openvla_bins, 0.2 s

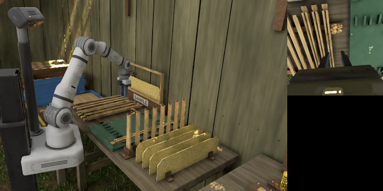R -139 -5 1727, -3 94 34, 59 29 -75, 37. Base. Camera 748, 3 -94 -34

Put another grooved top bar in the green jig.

121 119 139 128 128 128 87 128 128 128
